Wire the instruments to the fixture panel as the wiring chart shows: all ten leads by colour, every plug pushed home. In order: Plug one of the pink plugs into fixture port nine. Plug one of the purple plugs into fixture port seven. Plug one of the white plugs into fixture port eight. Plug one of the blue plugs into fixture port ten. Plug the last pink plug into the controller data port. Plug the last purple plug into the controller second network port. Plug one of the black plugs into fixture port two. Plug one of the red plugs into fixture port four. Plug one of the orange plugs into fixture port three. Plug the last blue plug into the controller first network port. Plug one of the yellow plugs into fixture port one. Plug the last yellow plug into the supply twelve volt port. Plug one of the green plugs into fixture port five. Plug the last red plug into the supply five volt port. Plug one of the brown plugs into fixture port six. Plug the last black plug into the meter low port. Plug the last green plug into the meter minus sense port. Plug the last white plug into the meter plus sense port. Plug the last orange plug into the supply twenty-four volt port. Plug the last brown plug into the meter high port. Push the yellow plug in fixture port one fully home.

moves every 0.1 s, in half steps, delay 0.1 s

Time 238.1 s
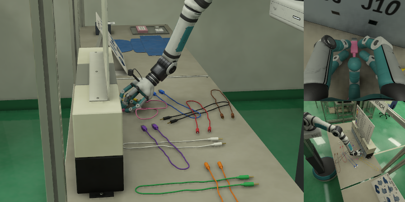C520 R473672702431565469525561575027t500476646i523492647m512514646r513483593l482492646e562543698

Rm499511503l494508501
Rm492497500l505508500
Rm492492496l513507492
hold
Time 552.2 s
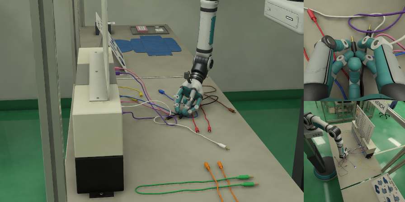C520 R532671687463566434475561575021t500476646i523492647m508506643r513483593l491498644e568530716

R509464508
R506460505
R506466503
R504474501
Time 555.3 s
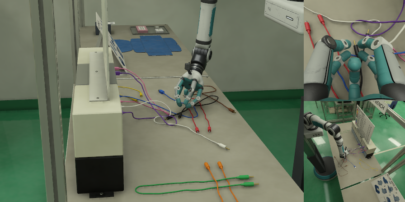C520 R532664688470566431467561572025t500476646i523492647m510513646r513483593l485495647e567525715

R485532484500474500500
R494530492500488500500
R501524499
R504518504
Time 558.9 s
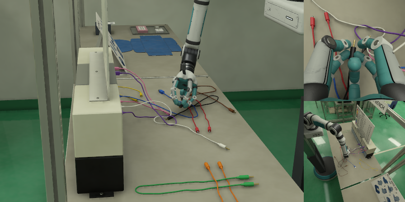C520 R530661687481566427456561566019t500476646i523492647m503505641r513483593l486493646e566523712

hold
hold
hold
R500492497500498500500
R498484493500494500500
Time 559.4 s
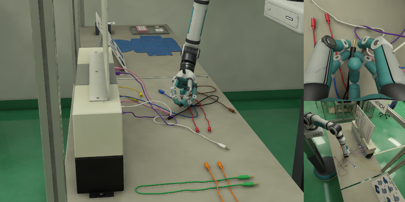C520 R530661686482566427456561566019t500476646i523492647m503505641r513483593l486493646e565523712

R497472489500490500500
R495460487500488500500
R494456486500486500500
R492458485500486500500
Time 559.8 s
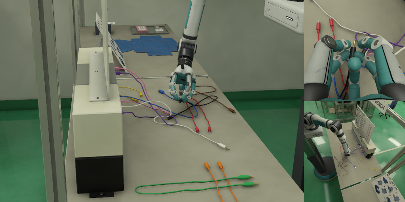C520 R529654684488566426450561562019t500476646i523492647m503506641r513483593l486493646e564517709

R495468487500490500500
R498478493500492500500
hold
R501496499
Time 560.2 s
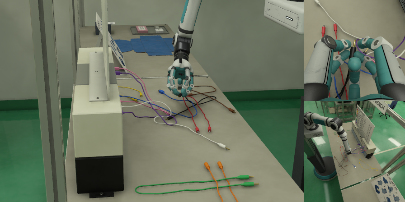C520 R528649682492566425447561559019t500476646i523492647m503506641r513483593l486493646e563513707

hold
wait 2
B499505500
B498513500
R503498494 B497522500
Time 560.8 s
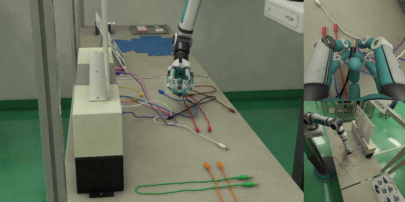C520 R528649682492566425447561559019t500476646i523492647m503506641r513483593l486493646e563513706

B496530500
B494538500
B493544500
B492550500
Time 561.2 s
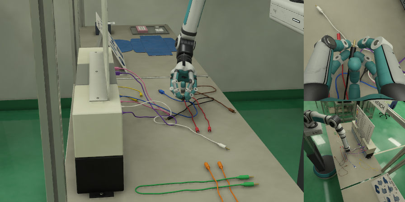C520 R531649669493566425447561559019t500476646i523492647m503506641r513483593l486493646e566513694

B491555500
B491559500
B491562500
B490563500
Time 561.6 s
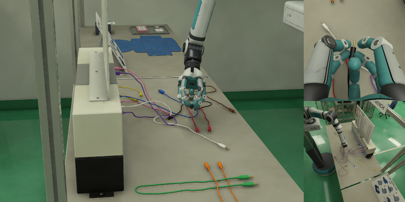C520 R538649643492566425447561559019t500476646i523492647m503506641r513483593l486493646e574513665

B490564501
B490563501
B491561500
B491558500
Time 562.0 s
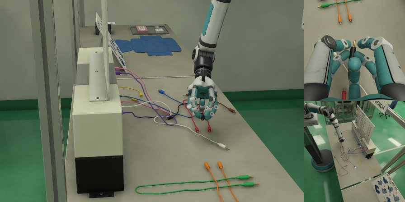C520 R546649616493566425447561559019t500476646i523492647m503506641r513483593l486493646e582513638

B492554500
B493548500
B494542500
B494535500
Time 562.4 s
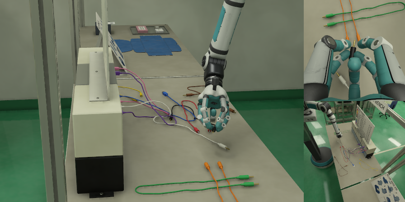C520 R552649593493566425447561559019t500476646i523492647m503506641r513483593l486493646e587513617

B495527500
B497519500
B499511500
hold
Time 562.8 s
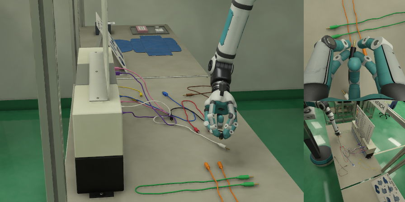C520 R555649583492566425447561559019t500476646i523492647m503506641r513483593l486493646e589513609

hold
hold
hold
hold
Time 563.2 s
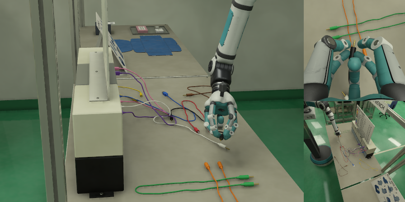C520 R555649583493566425447561559019t500476646i523492647m503506641r513483593l486493646e590513608

hold
hold
hold
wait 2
R490498499500506500500
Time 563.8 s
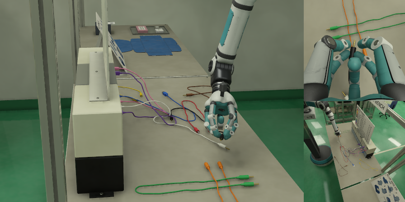C520 R555649583493566425447561559019t500476646i523492647m503506641r513483593l486493646e590513608

R476500499500516500500
R455500502500528500500
R436500501500540500500
R419502502501550501500
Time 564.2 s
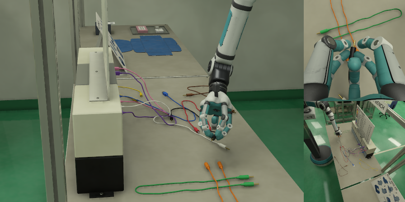C520 R547649583481566427457561566019t500476646i523492647m503506641r513483593l486493646e589513608

R409502501501556501500
R402502499501560499500
R401502501503562500500
R400500499501562501500
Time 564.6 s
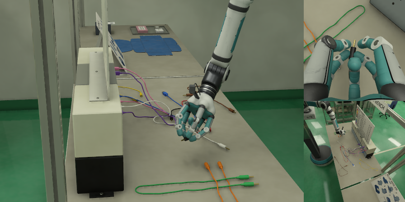C520 R523650584451567444492561579019t500476646i523492647m503506641r513483593l486493646e585513601

R401502501501562501500
R404506501501558501500
R408508499501552501500
R419516496501540501500
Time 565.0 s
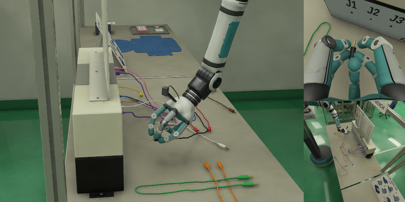C520 R501652585433567469525560575019t500476646i523492647m503506641r513483593l486493646e579516590

R433524495500530500500
R450526498500518500500
R466522498
R480514498501502501500
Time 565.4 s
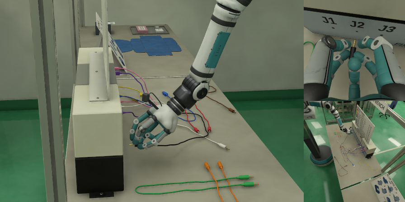C520 R489657584429567478536561571019t500476646i523492647m503506641r513483593l486493646e576522584

R490506499
R496500499
hold
hold
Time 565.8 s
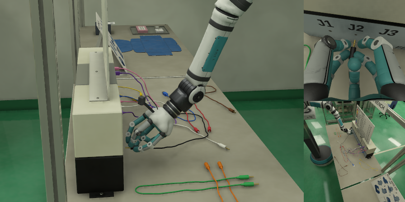C520 R487659584429567479536560571019t500476646i523492647m503506641r513483593l486493646e576526583

hold
hold
hold
R503498503
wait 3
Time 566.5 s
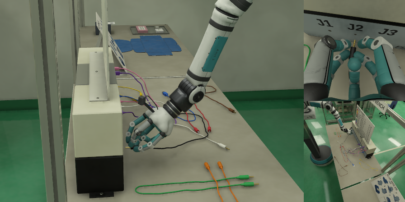C520 R487659584429567479536560571019t500476646i523492647m503506641r513483593l486493646e576526583

R499498499500498500500
R494498497500496500500
R490498499500496500500
R487498499500496500500
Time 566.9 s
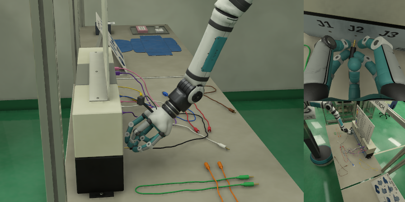C520 R485659584429567478534560572019t500476646i523492647m503506641r513483593l486493646e576527583

R487498499500496500500
R489498498
R491498497
R493496499
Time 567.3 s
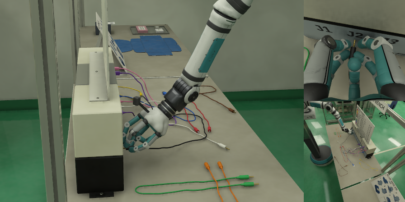C520 R483659584430567476533560573019t500476646i523492647m503506641r513483593l486493646e576528583

hold
hold
hold
Rt500508500i493502500
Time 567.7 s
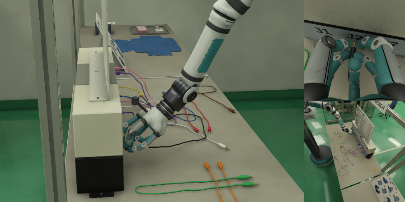C520 R482659584430567476533560573019t500476646i523493647m503506641r513483593l485493646e576529583

hold
Ri493502500
hold
hold
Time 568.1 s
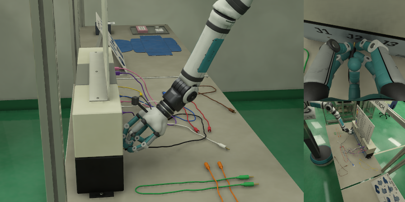C520 R482659584430567476533560573014t500484646i515495647m503506641r513483593l485493646e576529583

hold
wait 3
R501498499499500507500
R500500500495500514500
R497500500494500519500
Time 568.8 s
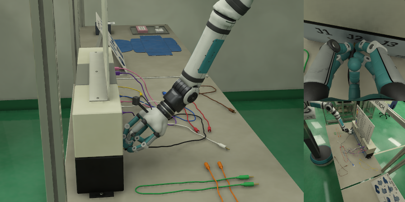C520 R482659583427563475530563572014t500484646i515495647m502506641r513483593l485493646e576530584

R496498502494500521500
R496498499494500521500
R496498499494500519500
R496496499496500513500
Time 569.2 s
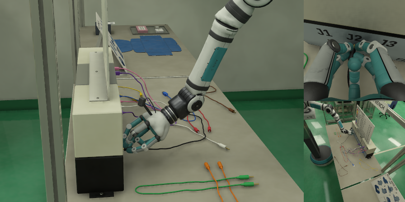C520 R481659583419551472521570568014t500484646i515495647m501507641r513483593l484494647e577536585

hold
R496496499
hold
hold
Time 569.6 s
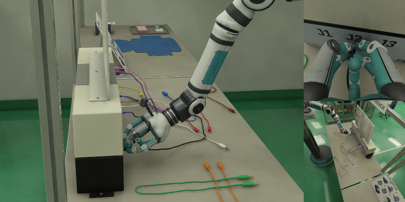C520 R481659583418550472519571568014t500484646i515495647m500508641r513483593l484494647e577537585

R494492500
R494488500
hold
hold
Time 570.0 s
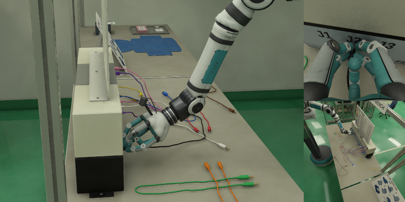C520 R481658583418549472519571568014t500484646i515495647m501508641r513483593l484494647e577537585

hold
Rm504505501l497499500
Rm504506500l496499500
Rm504506500l495498500
Ri501500500m504506500l497499500
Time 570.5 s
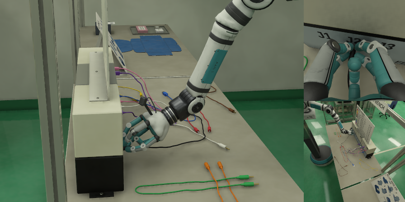C520 R480658583417549472519571568017t500484646i515495647m503511641r513483593l482493646e577537585

Ri502500499m505507501l500500501
Rm505507502l502501500
Ri501500500m504504503
Ri500500501m503500503
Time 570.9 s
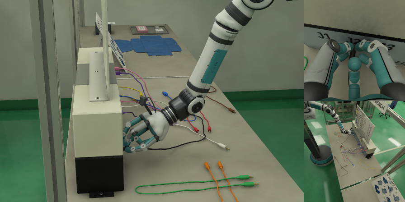C520 R480658583417549472519571568022t500484646i516495646m508518641r513483593l480492647e577537585

Rm501498502l500501500
Ri499500501m501498502
hold
Ri499499500
R503498500501502499500i499499499
R506498500501506496500i500499499
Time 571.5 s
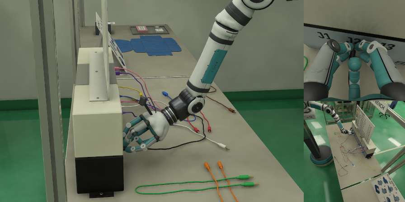C520 R480658583417549472519571568023t500484646i515495647m511518645r513483593l481494647e577537585

R513500498501510490500i501500500
R520504496505518483500m500499501
R524504495506524479500
R523502496504522481500
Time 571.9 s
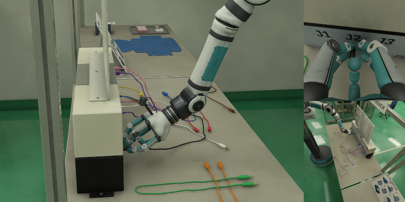C520 R482659584419556480530568567023t500484646i515495647m511518646r513483593l481494647e576532583

R518502495504514487500m500499500
R510502498503508491500
hold
R503498500
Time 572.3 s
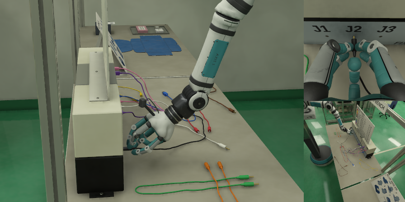C520 R486660583424565491545562565023t500484646i515495647m512517646r513483593l481494647e574526578

hold
Rt500492500i507498500m496494500l507502500
Rm495492498l510503497
Ri507498500m494491497l511504496
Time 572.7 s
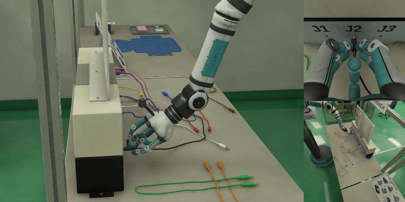C520 R486660583424565491545562565023t500479646i518494647m510514647r513483593l484495647e574526578

Rm493490495l512504494
Rm493491495l511504495
Rm492490493l511504494
Rl511505493
